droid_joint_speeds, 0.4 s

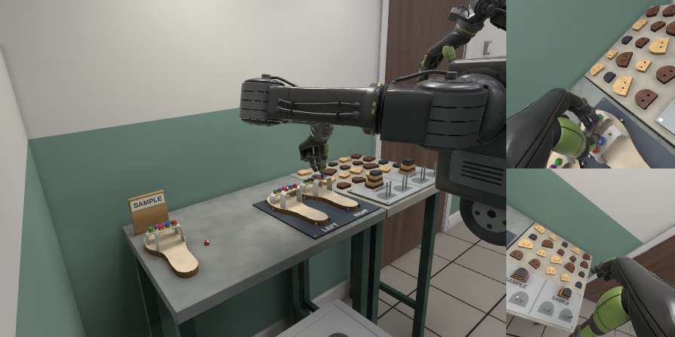R joints 121 69 -79 122 -89 96 -127, 395 -271 350, 0 0 -100, 100 0 0, 96, tips 15 -12 123, 21 106 124, 4 106 125, -13 107 122, -28 104 102. L joints 95 36 -105 105 56 -58 75, 529 81 96, -2 -8 -100, -99 17 1, 15, tips 14 -32 124, 24 -63 126, 6 -62 126, -10 -42 64, -22 -41 57. Torso joints 385. Camera -267 688 424, 86 -40 -30, -44 -90 -7

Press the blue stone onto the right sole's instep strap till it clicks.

[-0.01, -0.01, -0.01, -0.01, -0.01, -0.01, 0.00, 0.00, 0.000, 0.000, 0.000, 0.000, 0.000, 0.000, 0.000, 0.000, 0.000, 0.000, 0.000, 0.000, 0.000, 0.000, 0.000, -0.08, -0.01, 0.00, -0.05, -0.04, 0.04, -0.01, 0.83, 0.000, 0.000, 0.000, 0.000, 0.000, 0.000, 0.000, 0.000, 0.000, 0.000, 0.003, 0.001, 0.001, 0.000, 0.003, 0.001]
